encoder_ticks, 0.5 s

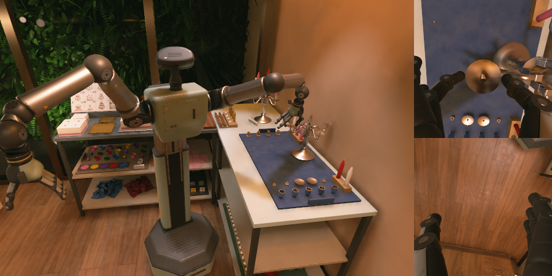R joints 149 17 121 83 40 61 68, 439 -631 360, 0 0 -100, 0 100 0, 126, tips 0 -75 145, 23 74 147, 0 74 147, -23 74 147. L joints 118 20 88 99 65 32 33, 219 696 253, -22 8 -97, 32 95 1, 55, tips 0 38 145, 23 -90 138, 0 -35 146, -23 -92 138. Torso joints 777. Base. Camera 1221 -414 914, -78 40 -48, 45 89 1
3740,2241,3429,2990,2503,2738,2819,126,0,-75,145,23,74,147,0,74,147,-23,74,147,3392,2276,3051,3170,2783,2417,2428,55,0,38,145,23,-90,138,0,-35,146,-23,-92,138,777,0,0,2048

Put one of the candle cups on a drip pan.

3739,2242,3430,2988,2503,2738,2820,126,0,-75,145,23,74,147,0,74,147,-23,74,147,3417,2241,3029,3174,2803,2455,2449,52,0,36,145,23,-102,129,0,-34,146,-23,-102,129,777,0,0,2048
